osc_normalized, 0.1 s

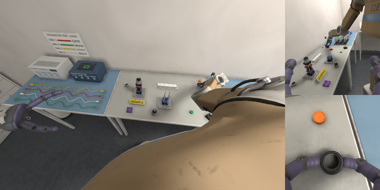R 278 -766 11, 31 -39 -87, -78 -63 0, 29, tips 0 -24 130, 0 21 130. L 376 158 332, -23 -97 -7, -96 24 -12, 126, tips 0 75 146, 0 -74 147. Base. Camera 79 -37 646, 50 -29 -81, -50 -87 0

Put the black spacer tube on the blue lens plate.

[0.001, -0.001, 0.025, 0.000, 0.000, 0.000, 0.78, 0.000, 0.000, 0.000, 0.000, 0.000, 0.000, 0.000, 0.000, 0.000, 0.000, 0.000, 0.000, -1.00, 0.000, 0.000, 0.000, 0.000, 0.000, 0.000, 0.000, 0.000, 0.000]
